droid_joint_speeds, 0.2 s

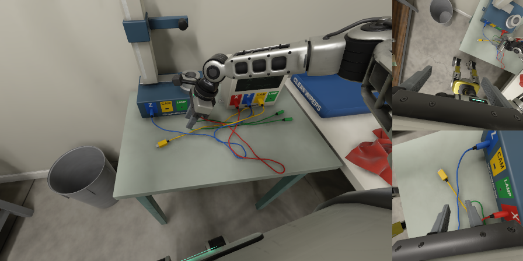R joints 84 40 -105 91 97 -51 -32, 483 -119 85, 7 37 -93, 98 -19 0, 35. L joints 166 20 -136 66 154 -115 30, 357 189 607, 0 0 -100, 0 -100 0, 110. Torso joints 432. Base. Head -18 52. Camera 111 -23 518, 59 -19 -79, -31 -95 0

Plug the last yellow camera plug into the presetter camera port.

[-0.11, -0.41, 0.12, -0.28, 0.15, -0.19, -0.57, 0.68, 0.00, 0.00, 0.00, 0.01, 0.00, 0.00, 0.00, 0.00, 0.001, 0.000, 0.000, 0.00, 0.00, 0.00]
